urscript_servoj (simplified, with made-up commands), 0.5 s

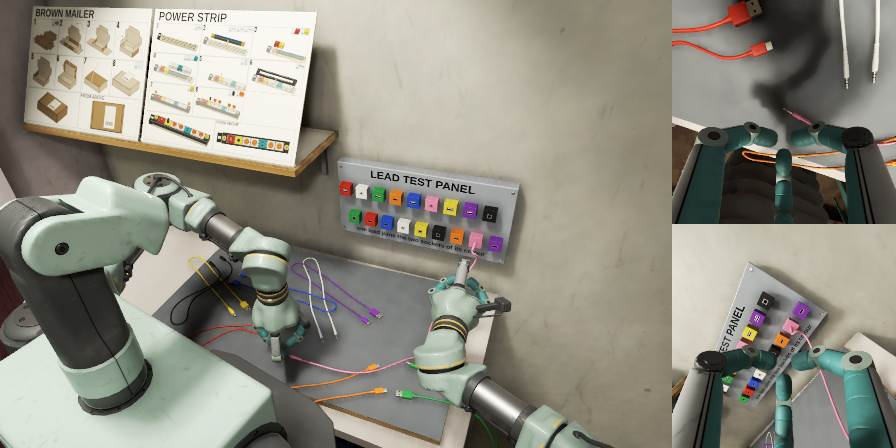R joints 64 45 -86 120 -5 -72 -66, 626 -143 193, 97 23 -1, -1 -1 -100, 19, tips 0 -18 133, 15 9 132, -16 9 133. L joints 90 36 -102 130 -127 97 40, 366 132 60, 0 0 -100, 90 -43 0, 17, tips 0 17 132, 14 -8 132, -14 -9 133. Torso joints 325. Base. Camera -73 -357 799, 66 50 -56, 57 -82 -6
right: servoj([1.1141, 0.7912, -1.5011, 2.0872, -0.0794, -1.2600, -1.1574])
right: rq_move(220)
right: set_thumb([0.000, -0.018, 0.133])
right: set_index([0.015, 0.009, 0.132])
right: set_middle([-0.016, 0.009, 0.133])
left: servoj([1.5793, 0.6269, -1.7767, 2.2655, -2.2121, 1.6959, 0.6915])
left: rq_move(224)
left: set_thumb([0.000, 0.017, 0.132])
left: set_index([0.014, -0.008, 0.132])
left: set_middle([-0.014, -0.009, 0.133])
set_torso([0.325])
set_base([0.000, 0.000, 0.0000])

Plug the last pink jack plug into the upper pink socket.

right: servoj([1.1458, 1.1588, -1.5972, 2.3223, -0.2656, -0.7490, -1.2303])
right: rq_move(221)
right: set_thumb([0.000, -0.017, 0.133])
left: servoj([1.5788, 0.6269, -1.7774, 2.2640, -2.2119, 1.6952, 0.6892])
left: set_index([0.014, -0.008, 0.133])
